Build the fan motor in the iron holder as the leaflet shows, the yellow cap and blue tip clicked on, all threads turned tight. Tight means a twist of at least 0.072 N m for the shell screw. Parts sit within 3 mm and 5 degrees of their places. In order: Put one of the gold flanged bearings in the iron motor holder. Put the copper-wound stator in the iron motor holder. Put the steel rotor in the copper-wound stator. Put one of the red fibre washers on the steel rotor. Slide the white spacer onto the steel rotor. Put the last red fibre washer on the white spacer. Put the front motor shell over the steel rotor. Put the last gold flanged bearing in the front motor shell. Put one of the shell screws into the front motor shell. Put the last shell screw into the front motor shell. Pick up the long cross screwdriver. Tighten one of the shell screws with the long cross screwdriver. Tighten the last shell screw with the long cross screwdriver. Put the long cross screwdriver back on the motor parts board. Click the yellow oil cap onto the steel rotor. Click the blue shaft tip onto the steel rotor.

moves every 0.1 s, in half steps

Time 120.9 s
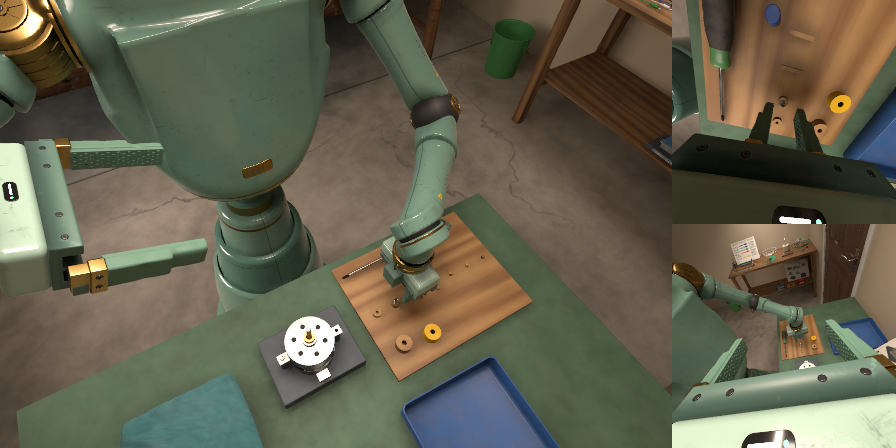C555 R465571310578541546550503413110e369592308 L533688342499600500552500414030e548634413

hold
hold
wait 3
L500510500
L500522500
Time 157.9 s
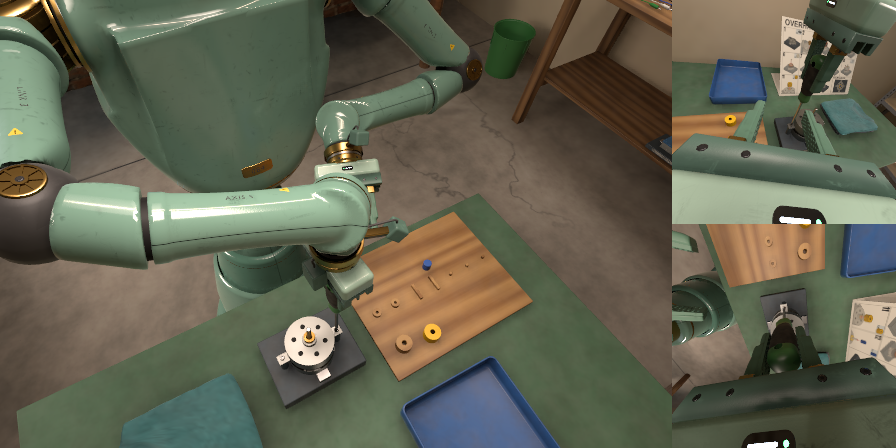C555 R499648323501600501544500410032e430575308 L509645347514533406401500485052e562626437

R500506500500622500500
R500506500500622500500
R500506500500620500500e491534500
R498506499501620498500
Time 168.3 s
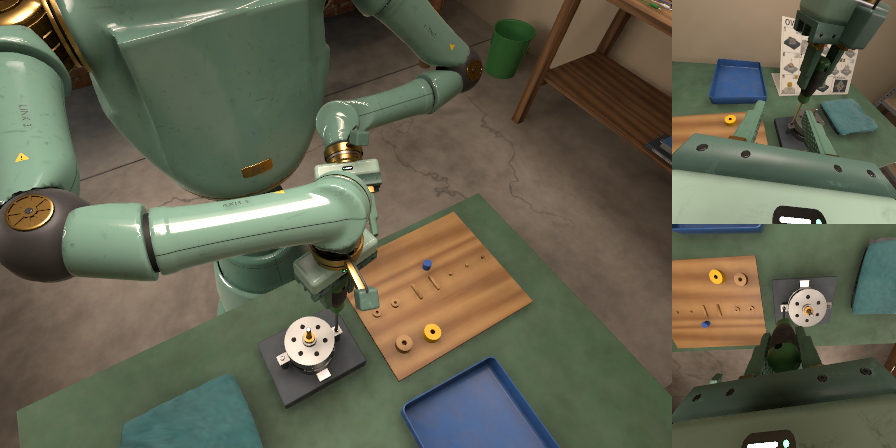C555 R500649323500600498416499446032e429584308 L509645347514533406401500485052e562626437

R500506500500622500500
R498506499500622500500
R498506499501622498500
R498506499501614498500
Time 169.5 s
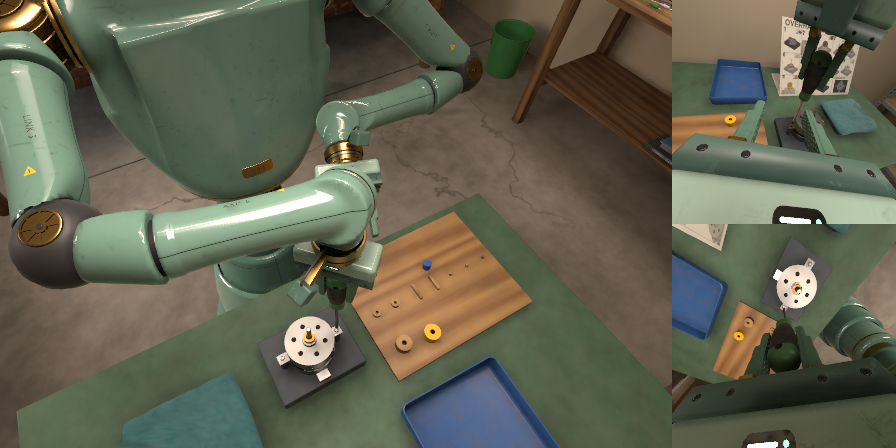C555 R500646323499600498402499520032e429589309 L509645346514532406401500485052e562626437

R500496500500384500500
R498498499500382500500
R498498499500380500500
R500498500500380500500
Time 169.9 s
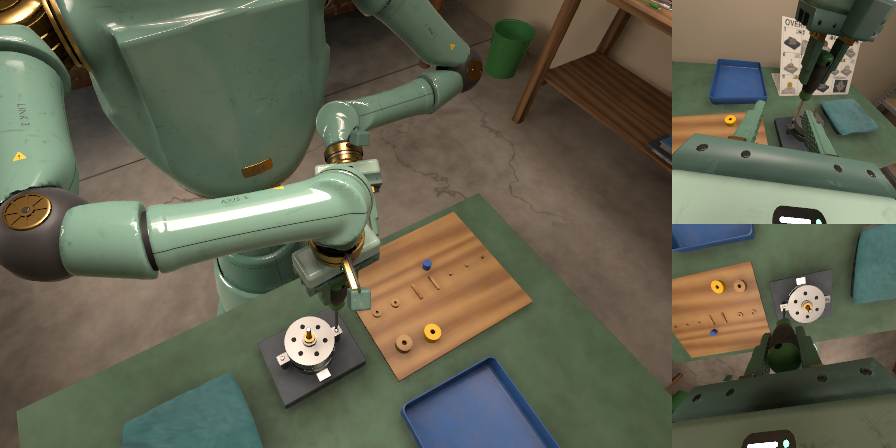C555 R500646322500600498421499439032e429583308 L509645346514533406401500485052e562626437

R499498502500380500500
R499498502500382500500
R500498500500382500500
R500496500500380500500
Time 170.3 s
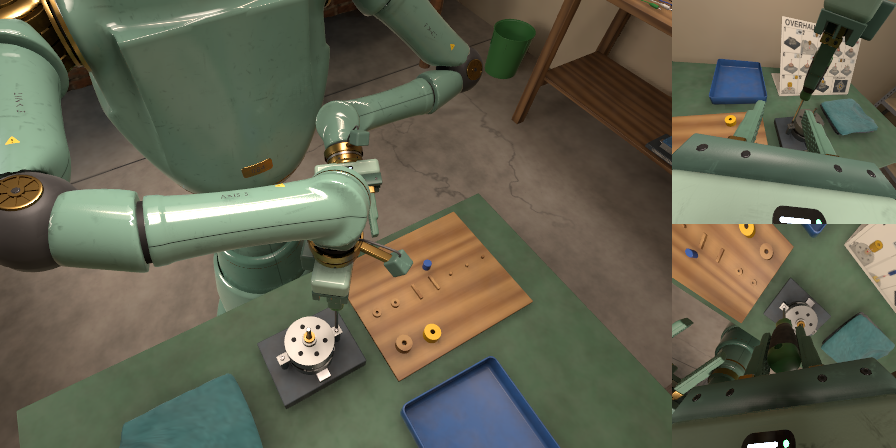C555 R500646322501600500496500400032e429578308 L509645346514533406401500485052e562626437

R500498500500380500500e498484499
R499498502500380500500
R500498500500380500500
R499498502500380500500
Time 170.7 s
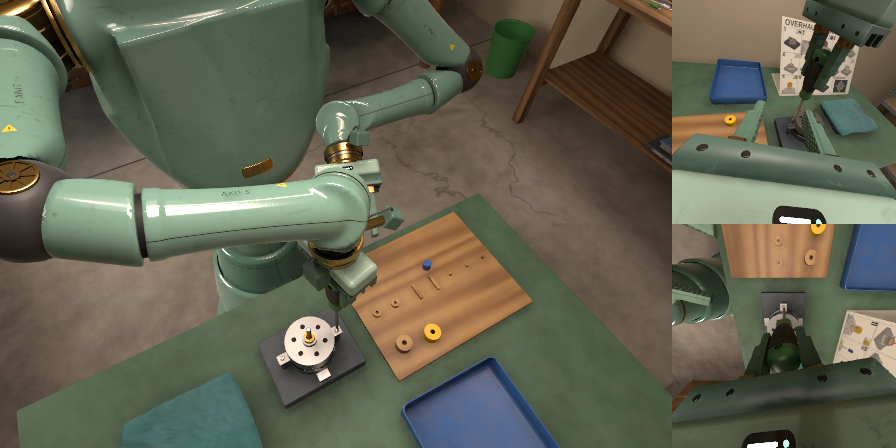C555 R500646322501600501575500434032e430574308 L509645346514533406401500485052e562626437

R499498502500382500500
R499498502500382500500
R500498500499380502500
R498498499499380502500
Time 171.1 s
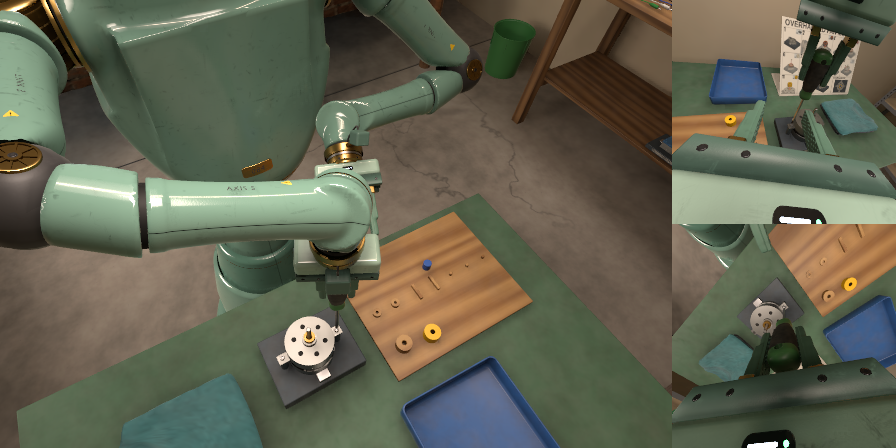C555 R499646322499600501599500514032e431569309 L509645346514533406401500485052e562626437

R499498502500380500500
R499498502500380500500
R497502501499380502500
R500504500499390502500
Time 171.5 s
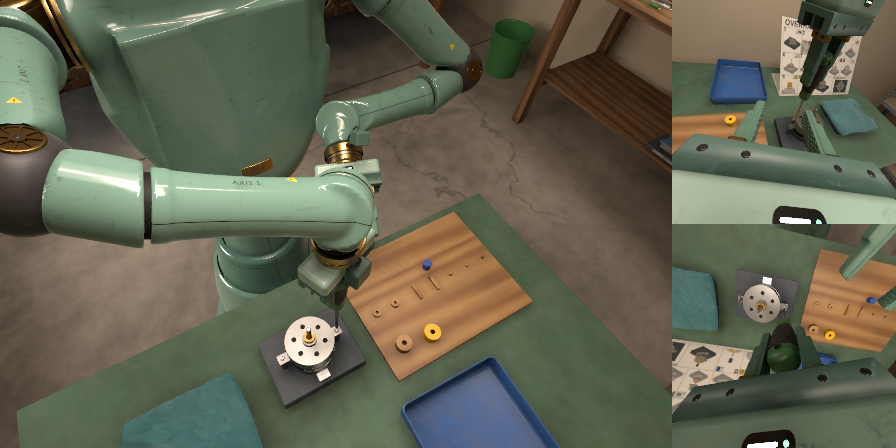C555 R499646323498600501561500579032e433566310 L509645346514533406401500485052e562626437

R499510502499430502500
R499514502500474500500
R500514500500502500500
R500508500500522500500
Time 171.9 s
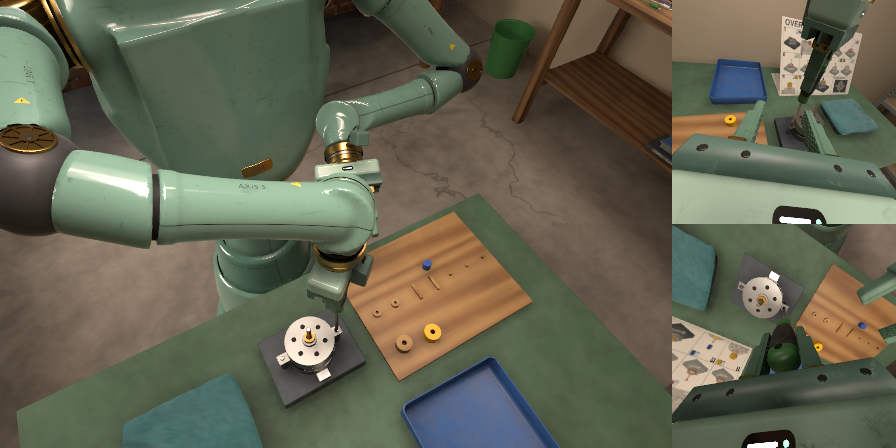C555 R499649323498600501537500593032e434567310 L509645347514533406401500485052e562626437

R498504499500560500500e496520495
R498506499501598498500
R498506499501616498500
R500506500500620500500
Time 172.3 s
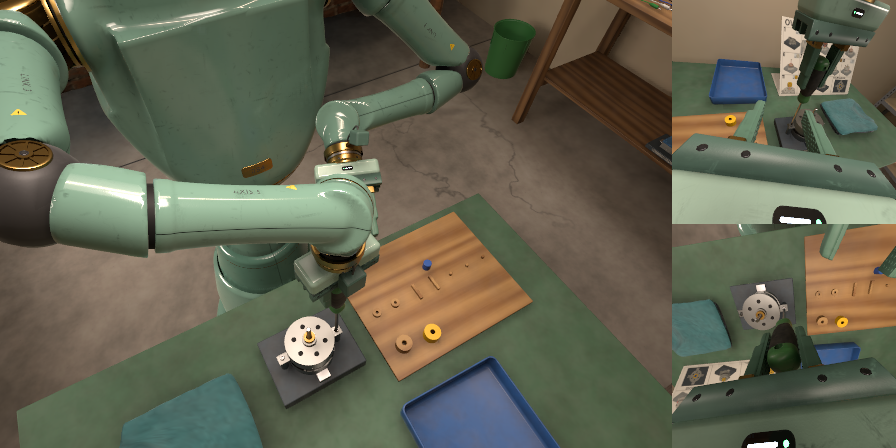C555 R499649323499600501588500548032e433570309 L509645347514533406401500485052e562626437

R500506500500622500500
R498506499501622498500
R498506499501622498500
R499506497501622498500
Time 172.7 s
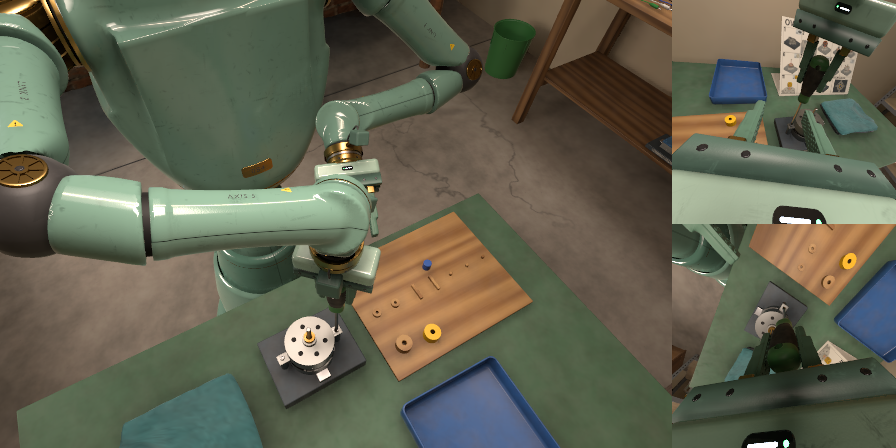C555 R499649323500600502593500463032e431573309 L509645347514533406401500485052e562626437

R500506500500622500500
R500506500500622500500
R498506499500622500500e490530497
R498506499501622498500
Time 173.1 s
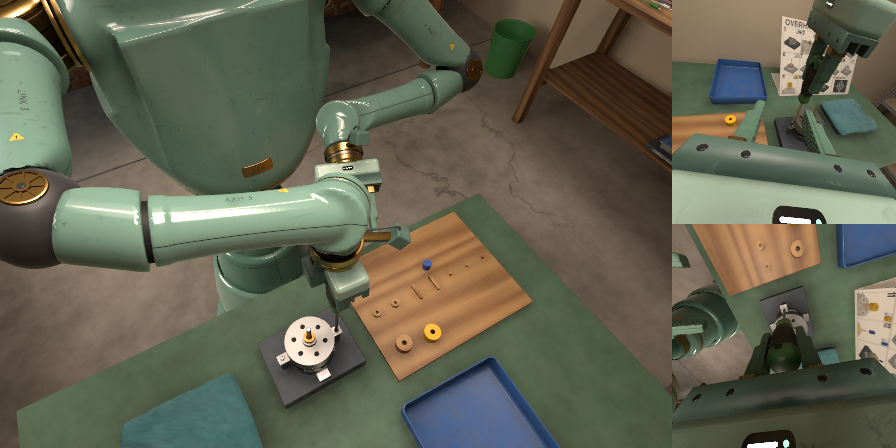C555 R500649323501600500531500405032e430577308 L509645347514533406401500485052e562626437

R498506499501622498500
R500506500501622498500
R500506500500622500500
R500506500500620500500
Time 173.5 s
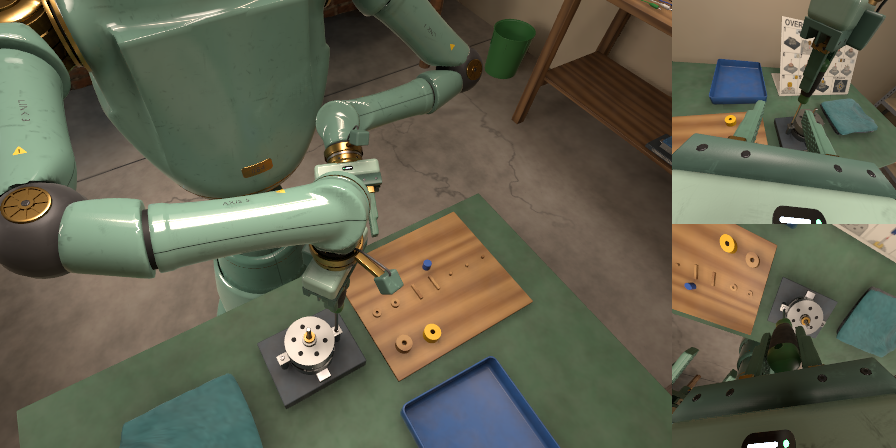C555 R500649323501600499447499415032e429582308 L509645347514532406401500485052e562626437

R498506499501622498500
R498506499501622498500e495538504
R500506500501622498500
R500506500500622500500
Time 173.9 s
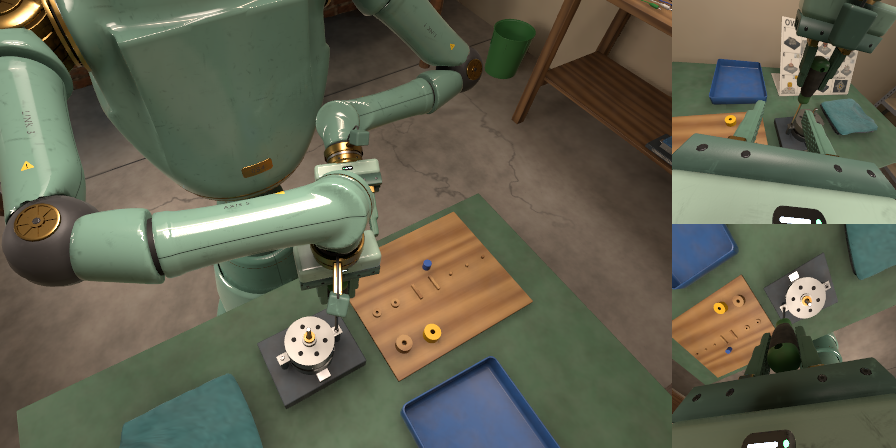C555 R500649323500600498401499486032e429588309 L509645347514532406401500485052e562626437

R500506500500622500500
R500506500501614498500
R498506499501574498500
hold
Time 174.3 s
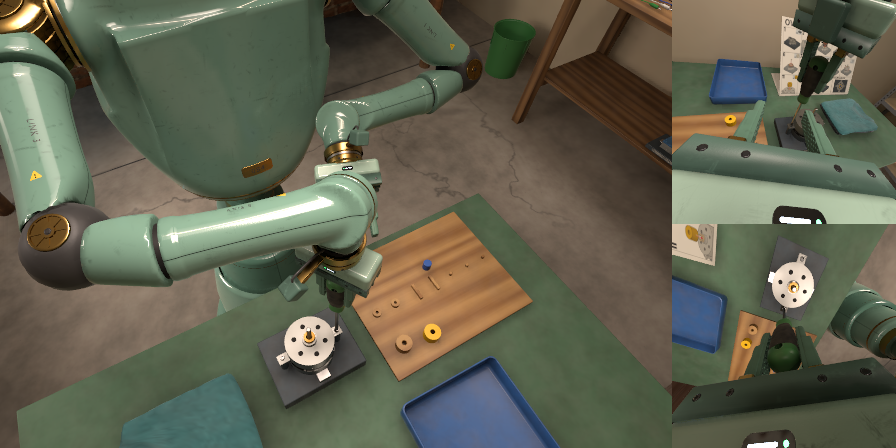C555 R500649323498600498412499547032e429592310 L509645347514533406401500485052e562626437

hold
hold
R499494502500494500500
R499484502500480500500
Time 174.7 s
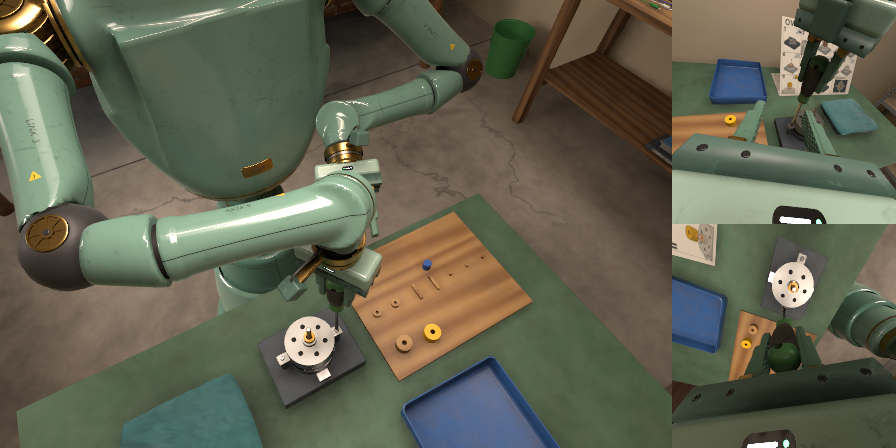C555 R500648323499600498411500546032e429592310 L509645346514533406401500485052e562626437

R500482500500440500500
R500490500500402500500
R500494500500386500500
R500496500500382500500e498476495
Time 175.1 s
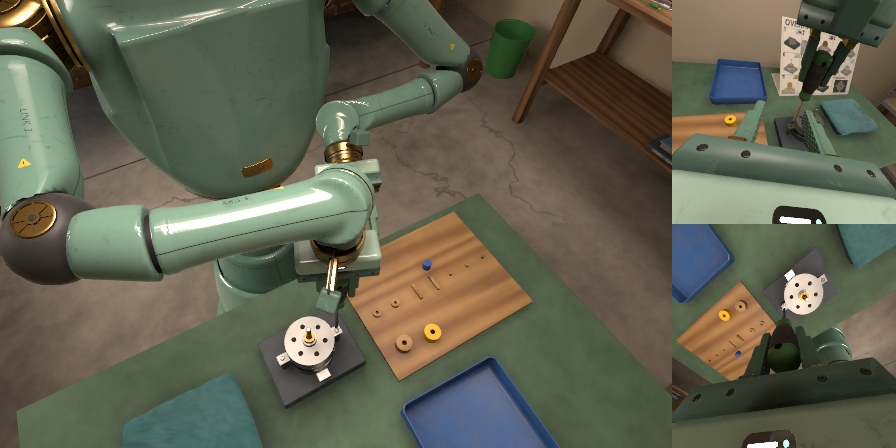C555 R500646323500600498401499489032e429586309 L509645347514532406401500485052e562626437

R500498500498380499500
R500498500500380500500
R500498500500382500500
R500498500500382500500
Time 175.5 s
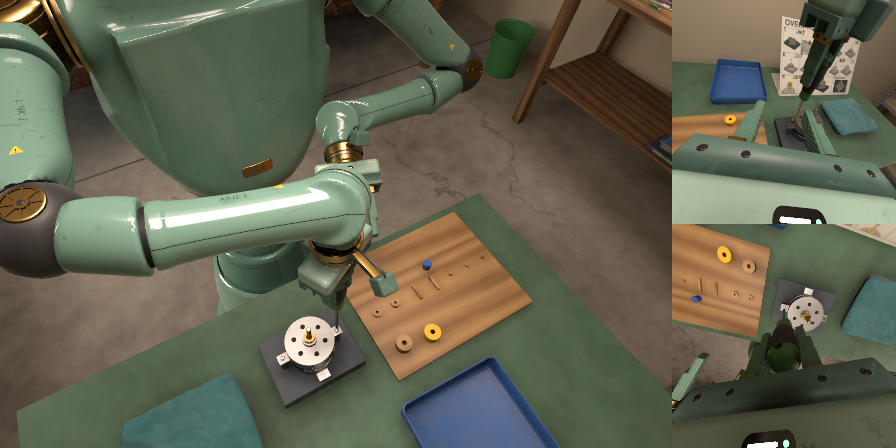C555 R500646322501600499445499416032e429581308 L509645346514533406401500485052e562626437

R500498500500380500500
R498498499500380500500
R499498502500380500500
R499498502500382500500
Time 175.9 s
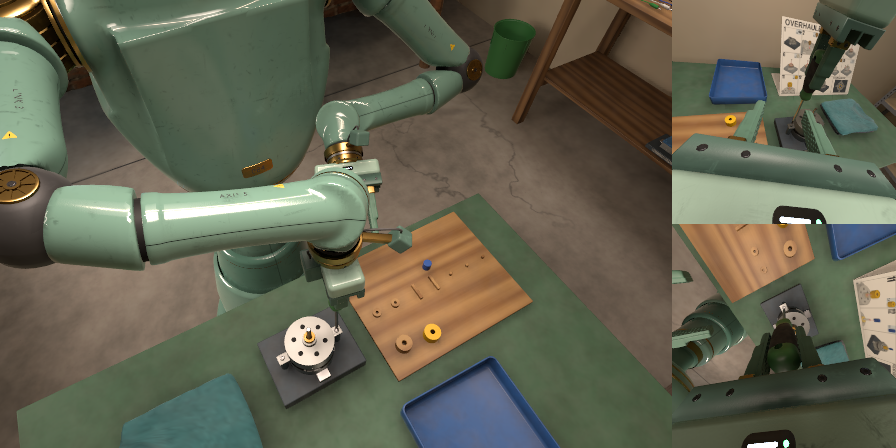C555 R500646322502600500529500404032e429576308 L509645346514533406401500485052e562626437

R499498502500380500500e502484501
R500498500500380500500
R500498500500380500500
R499498502500380500500
